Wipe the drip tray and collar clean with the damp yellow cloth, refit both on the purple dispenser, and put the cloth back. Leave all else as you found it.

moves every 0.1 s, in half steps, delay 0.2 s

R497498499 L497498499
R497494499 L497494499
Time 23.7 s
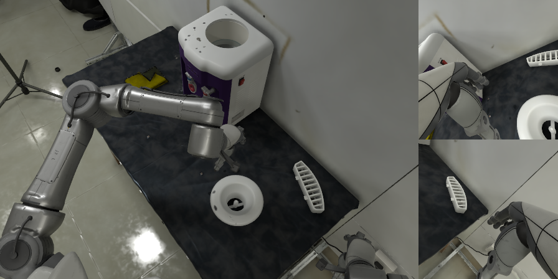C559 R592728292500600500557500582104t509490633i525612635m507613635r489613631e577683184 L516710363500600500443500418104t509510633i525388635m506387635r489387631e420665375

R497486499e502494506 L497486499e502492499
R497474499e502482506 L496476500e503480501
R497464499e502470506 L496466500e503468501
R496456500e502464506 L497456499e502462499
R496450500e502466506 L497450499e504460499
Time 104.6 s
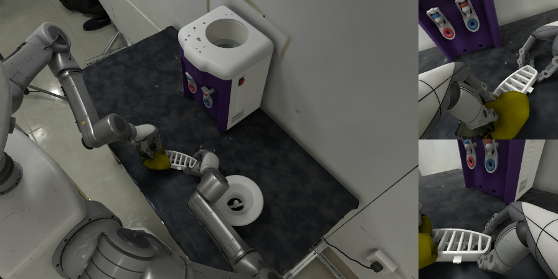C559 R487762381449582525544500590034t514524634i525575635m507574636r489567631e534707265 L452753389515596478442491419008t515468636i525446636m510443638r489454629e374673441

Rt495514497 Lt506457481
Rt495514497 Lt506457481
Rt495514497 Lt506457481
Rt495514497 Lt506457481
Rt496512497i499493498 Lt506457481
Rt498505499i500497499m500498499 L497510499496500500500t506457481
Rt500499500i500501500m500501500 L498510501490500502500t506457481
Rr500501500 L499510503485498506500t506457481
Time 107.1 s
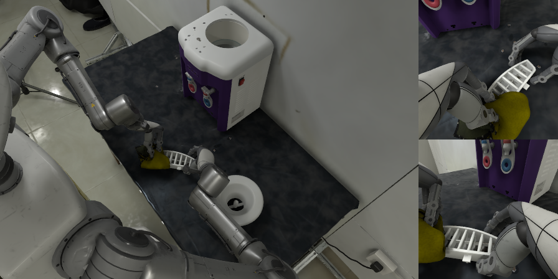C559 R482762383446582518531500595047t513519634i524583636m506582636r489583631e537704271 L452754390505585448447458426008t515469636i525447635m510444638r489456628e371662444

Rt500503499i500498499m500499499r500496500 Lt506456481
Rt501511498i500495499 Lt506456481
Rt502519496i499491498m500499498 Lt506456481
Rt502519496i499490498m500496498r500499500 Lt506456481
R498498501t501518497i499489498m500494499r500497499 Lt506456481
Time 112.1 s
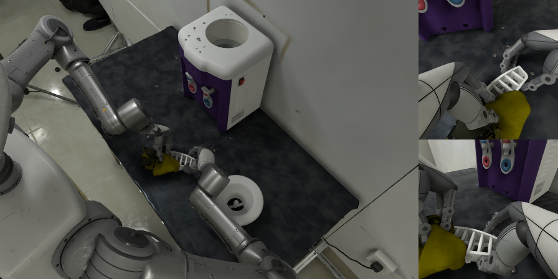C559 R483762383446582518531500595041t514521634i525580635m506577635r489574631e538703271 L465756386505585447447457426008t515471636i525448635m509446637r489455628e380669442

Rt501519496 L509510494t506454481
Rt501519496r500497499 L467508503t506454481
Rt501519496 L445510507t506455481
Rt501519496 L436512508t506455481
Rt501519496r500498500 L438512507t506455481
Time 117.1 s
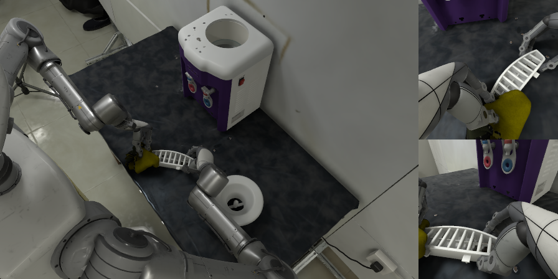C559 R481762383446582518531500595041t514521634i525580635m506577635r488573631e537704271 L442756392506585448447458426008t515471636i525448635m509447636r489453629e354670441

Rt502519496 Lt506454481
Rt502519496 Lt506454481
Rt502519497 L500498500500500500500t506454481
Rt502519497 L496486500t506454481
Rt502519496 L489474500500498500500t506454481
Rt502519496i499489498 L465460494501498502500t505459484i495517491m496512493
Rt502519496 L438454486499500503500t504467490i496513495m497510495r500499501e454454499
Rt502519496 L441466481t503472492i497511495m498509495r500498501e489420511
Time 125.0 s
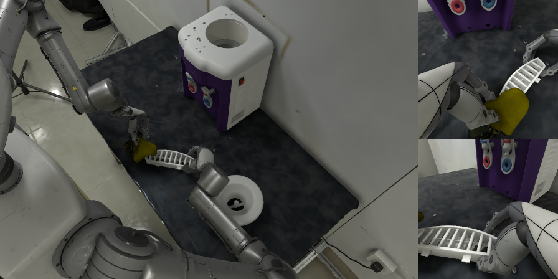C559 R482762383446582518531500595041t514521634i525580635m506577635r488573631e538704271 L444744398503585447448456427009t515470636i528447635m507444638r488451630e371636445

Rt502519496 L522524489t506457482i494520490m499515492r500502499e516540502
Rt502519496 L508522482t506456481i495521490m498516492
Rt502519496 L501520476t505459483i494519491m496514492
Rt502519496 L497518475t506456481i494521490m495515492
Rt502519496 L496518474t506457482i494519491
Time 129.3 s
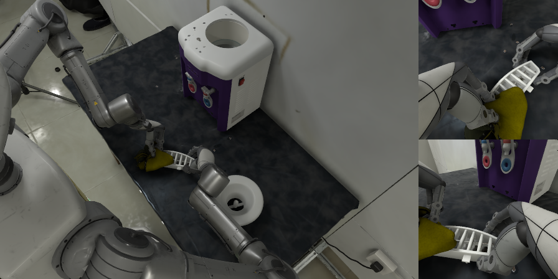C559 R482762383446582518531500595041t514521634i525580635m507577635r489573631e538704271 L456756392504585448448457426006t515470636i526447635m503448636r489454629e381655444

L552508494t506455481
L543508494t506455481
L507510497t506455481
L469510504t506455481
L447510506t506455481
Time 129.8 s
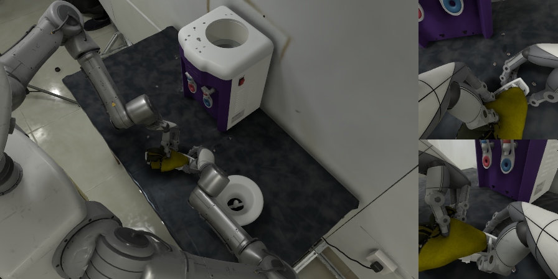C559 R482762383446582518531500595041t514521634i525580635m507577635r489573631e538704271 L468756391504585448448458426006t515470636i526447635m503448636r489454629e390656443

L440512507t506455481
L439512503t506455481
L440512500t506455481
L439514499t506455481
L440514496t506455481
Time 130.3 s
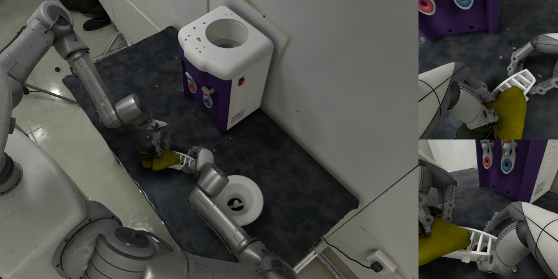C559 R482762383445582518531500595041t514521634i525580635m507577635r489573631e537704271 L456756392505585448447458426006t515470636i526447635m503448636r489454629e376658444

L438514495t506455481
L441514498t506455481
L461512500t506455481
L480514499t506455481
Lt506455481
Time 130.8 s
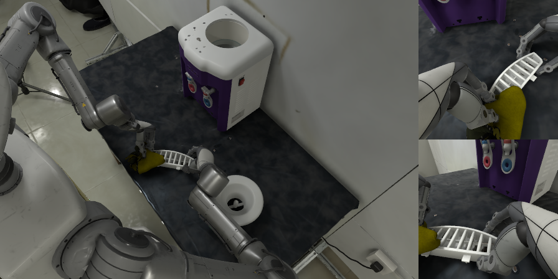C559 R482762383445582518531500595041t514521634i525580635m507577635r489573631e537704271 L442756391505585448447458426006t515470636i526447635m503448636r489454629e364659444

Lt506455481
Lt506455481
Lt506455481
Lt506455481
Rr500499500 Lt506455481
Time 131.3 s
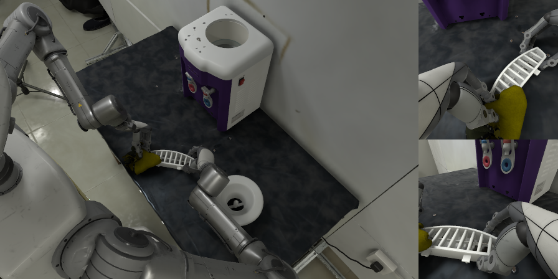C559 R482762383446582518531500595041t514521634i525580635m507577635r489573631e538704271 L441756391505585448448458426006t515470636i526447635m503447636r489454629e363659444

Lt506455481
L503506497t506455481
L521502487t506455481
L540502477t506455481
L553506477t506455481
L557512481t506455481
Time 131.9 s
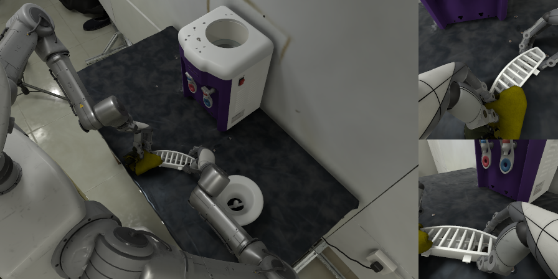C559 R483762383446582518532500595041t514521634i525580635m506577635r489574631e538703271 L445756389505585448448458426006t515470636i526447635m503448636r489454629e368660444

L552512485t506455481
L549510489499500498500t506455481
L552510490t506455481
L551510488t506455481
L553512487t506455481
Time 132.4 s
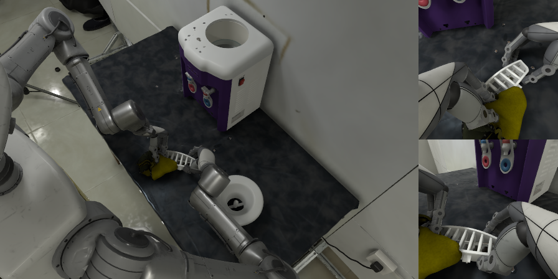C559 R483762383446582518531500595041t514521634i525580635m506577635r489574631e538703271 L461756385504585448448457426006t515470636i526447635m503448636r489454628e382662443

L548510490t506455481
Rt502519496i499488498r500497499 L509510496t506455481
Rt502519496 L471510503t506455481
Rt502519496 L449512507t506455481
Rt502519496r500498500 L444512510t506455481
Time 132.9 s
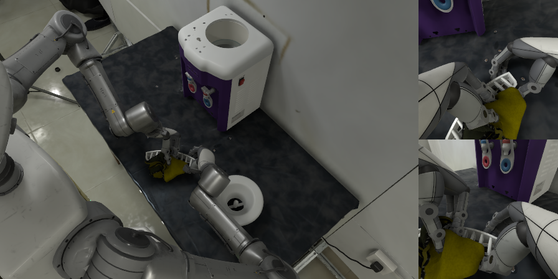C559 R482762383446582518531500595041t514521634i525580636m507577635r489573631e538704271 L466756384504585448447457426006t515470636i526447635m503448636r489454629e387664442

Rt502519496 L442514510t506456481
Rt502519496 L444514510t506455481
Rt502519496r500497499 L444514510t506455481
Rt502519496 L444514512t506456481
Rt502519496 L442516517t506456481
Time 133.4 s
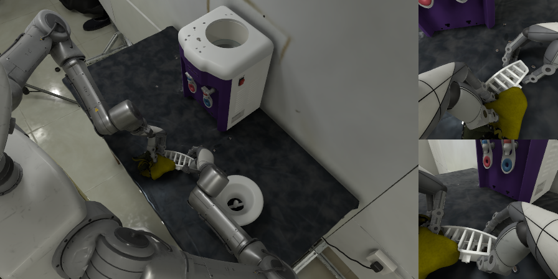C559 R482762383445582518531500595041t514521634i525580636m507577635r489573631e537704271 L453756386505585448447458426006t515470636i526447635m503448636r489454629e373664443

Rt502519496 L452514519t506455481
Rt502519496r500498500 L483516507t506455481
Rt502519496 L517516489t506455481
Rt502519496 L538516483t506455481
Rt502519496r500497499 L548514485t506455481
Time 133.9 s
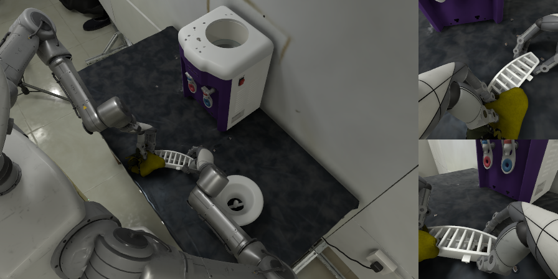C559 R482762383446582518531500595041t514521634i525580636m507577635r489573632e537704271 L448756388505585448447458426006t515470636i526447635m503448636r489455628e367664444

Rt502519496 L549512489t506455481
Rt502519496 L549510489t506455481
Rt502519496 L549512489t506455481
Rt502519496 L548512490t506455481
Rt501519496 L548512490t506455481
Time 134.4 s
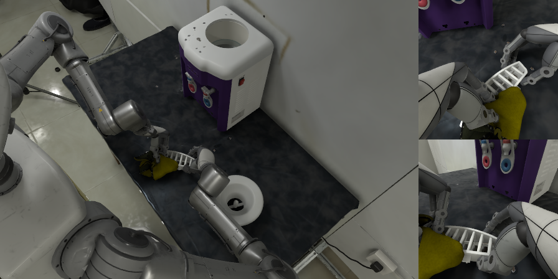C559 R482762383446582518531500595041t514521634i525580636m507577635r489573631e538704271 L460756385504585447448457426006t515470636i526447635m503448636r489455628e380666443

Rt501519496 L543512489t506455481
Rt501519496 L509510494t506455481
Rt502519496 L471512503t506455481
Rt502519496 L449514507t506455481
Rt502519496 L444514510t506455481
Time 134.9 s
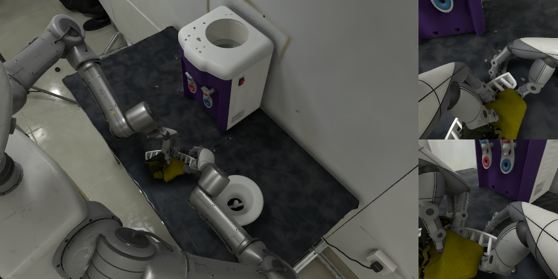C559 R482762383445582518531500595041t514521634i525580636m507577635r489573631e538704271 L466756384505585448447458426006t515470636i526447635m503448636r489454628e385667442

Rt502519496 L442514510t506456481
Rt502519496 L442514510t506456481
Rt502519496 L442516510t506456481
Rt502519496 L444516510t506456481
Rt502519496 L442516517t506455481
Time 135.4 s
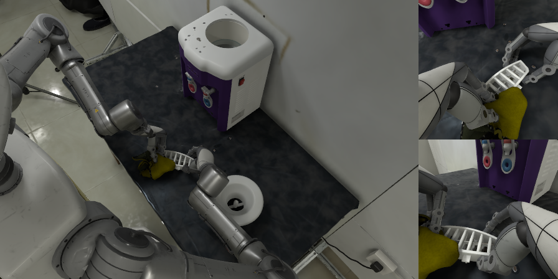C559 R482762383445582518531500595041t514521634i525580636m507577635r489573631e537704271 L453756387506585448447458426006t515470636i526447635m503448636r489454628e371667443

Rt502519496 L449516523t506456481
Rt502519496 L464516517t506455481
Rt502519496 L480518508t506455481
Rt501519496 Lt506455481
Rt501519496 Lt506455481
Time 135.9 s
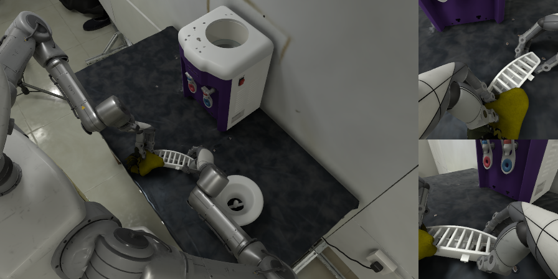C559 R482762383445582518531500595040t514522634i525580636m507577635r489573631e537704271 L444756390505585448447458426006t515470636i526447635m503448636r489454628e361665443

Rt502519496 Lt506455481
Rt501519496 Lt506455481
Rt501519496 Lt506455481
Rt501519496 Lt506455481
Rt501519496 L500498500t506455481
Rt501519496 L498486501t506455481
